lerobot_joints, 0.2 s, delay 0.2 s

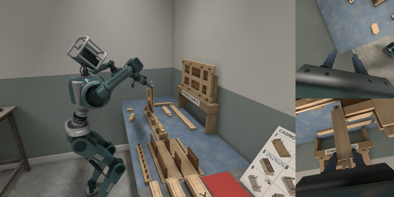R joints 127 17 -115 109 69 -80 -72, 527 -74 316, 75 -21 -62, 26 97 -1, 45. L joints 85 86 -61 122 83 -94 -21, 407 399 288, 41 11 -90, -74 -55 -40, 50. Torso joints 330. Base. Camera -124 -1293 692, 43 84 -33, 89 -46 -3
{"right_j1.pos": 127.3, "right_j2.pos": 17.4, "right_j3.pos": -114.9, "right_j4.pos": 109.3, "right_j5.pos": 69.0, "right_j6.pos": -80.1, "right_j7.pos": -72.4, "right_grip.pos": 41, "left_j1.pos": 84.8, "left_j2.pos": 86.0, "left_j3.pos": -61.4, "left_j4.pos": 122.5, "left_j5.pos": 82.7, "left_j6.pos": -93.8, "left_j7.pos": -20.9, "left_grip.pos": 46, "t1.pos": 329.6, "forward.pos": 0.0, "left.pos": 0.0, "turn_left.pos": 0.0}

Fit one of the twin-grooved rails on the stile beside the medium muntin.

{"right_j1.pos": 123.1, "right_j2.pos": 15.9, "right_j3.pos": -117.4, "right_j4.pos": 110.4, "right_j5.pos": 64.1, "right_j6.pos": -79.5, "right_j7.pos": -67.5, "right_grip.pos": 32, "left_j1.pos": 84.8, "left_j2.pos": 86.0, "left_j3.pos": -61.5, "left_j4.pos": 122.4, "left_j5.pos": 82.7, "left_j6.pos": -93.8, "left_j7.pos": -20.9, "left_grip.pos": 46, "t1.pos": 329.6, "forward.pos": 0.1, "left.pos": 0.1, "turn_left.pos": 0.0}
